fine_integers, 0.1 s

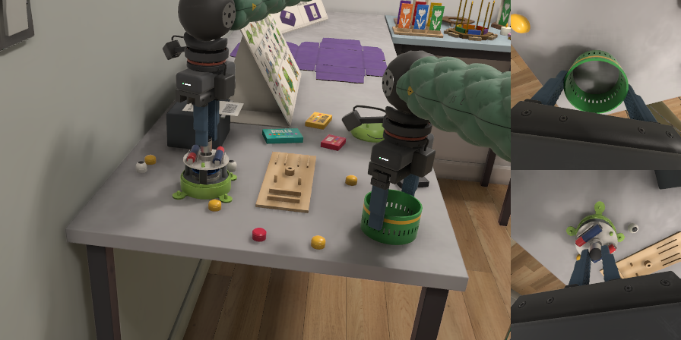R 895 -9 101, 0 0 -100, -51 -86 0, 19. L 598 121 38, 0 0 -100, -69 -72 0, 88. Camera 863 858 474, -6 -89 -45, -100 4 4
89536,-945,10072,30295,-8260,-3,1905,59757,12064,3825,-29131,11752,44,8848

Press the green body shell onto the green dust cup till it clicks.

89588,-1083,9859,30297,-8263,-9,905,59773,12074,3846,-29146,11757,47,8613
